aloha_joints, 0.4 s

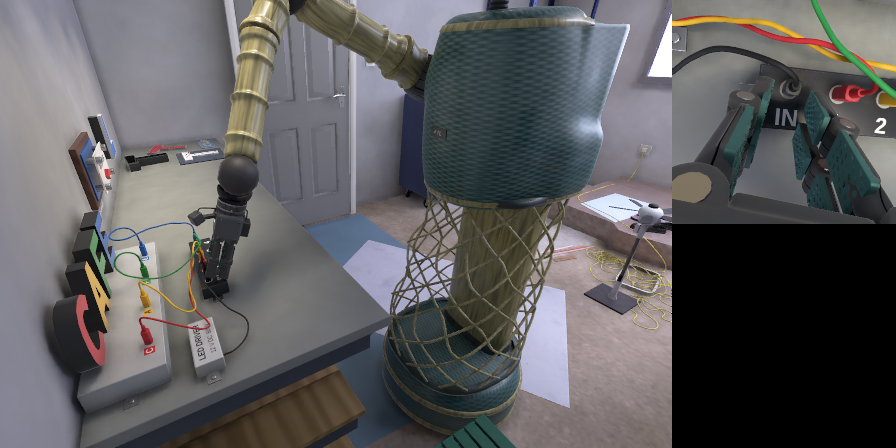R joints 120 2 28 95 -81 -30 90, 838 -4 67, 35 -4 -94, -14 -99 -1, 29. Torso joints 677. Base. Camera 865 716 516, -38 -80 -46, -90 44 -2
[2.092, 0.037, 0.483, 1.661, -1.418, -0.524, 1.576, 0.26, 0.677, 0.000, 0.000, 0.000]

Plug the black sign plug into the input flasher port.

[2.212, 0.062, 0.510, 1.798, -1.418, -0.549, 1.622, 0.53, 0.676, 0.000, 0.000, 0.000]
